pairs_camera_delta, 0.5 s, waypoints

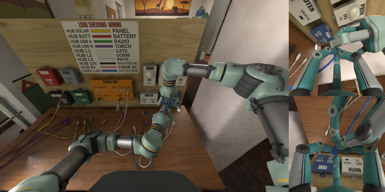R 137 56 583, 7 78 62, -88 -25 41, 26, tips 0 -23 132, 17 12 131, -18 9 131. L 127 68 550, 43 -52 74, -15 -85 -51, 0, tips 0 7 147, 10 -5 147, -6 -3 146. Base. Head 0 36. Camera 609, 0 -81 -59

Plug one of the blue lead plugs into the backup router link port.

R: position x=+3 y=-41 z=-7 rotation rx=-0.1 ry=-1.2 rz=-0.8 grip=+1 thumb thumb_x=+0 thumb_y=-1 thumb_z=+0 index index_x=+1 index_y=+0 index_z=+0 middle middle_x=-2 middle_y=+2 middle_z=+0 | L: position x=+0 y=+0 z=+0 grip=+12 thumb thumb_x=+0 thumb_y=-17 thumb_z=-11 index index_x=-22 index_y=+12 index_z=-16 middle middle_x=+20 middle_y=+12 middle_z=-15 | base forward=+0 left=+0 turn_left=+0.0
